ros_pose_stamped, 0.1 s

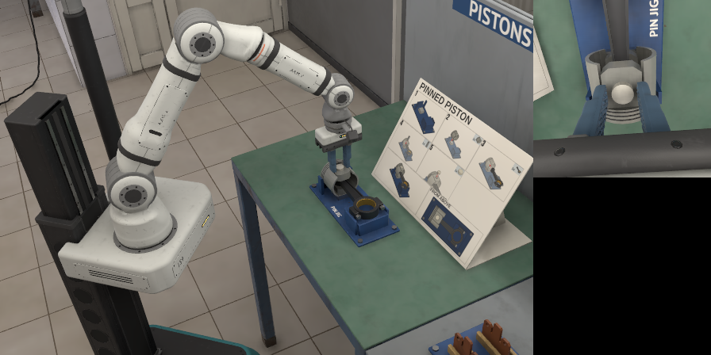R 497 298 106, 0 0 -100, -73 -68 0, 29. Camera 867 -1011 1136, -32 72 -61, 94 33 -10
pose: {position: {x: 0.4966, y: 0.2984, z: 0.1064}, orientation: {x: -0.917, y: 0.398, z: 0.001, w: 0.001}}
gripper: {position: 0.0294}

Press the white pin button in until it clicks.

pose: {position: {x: 0.4957, y: 0.2986, z: 0.1112}, orientation: {x: -0.917, y: 0.398, z: 0.000, w: 0.001}}
gripper: {position: 0.0354}
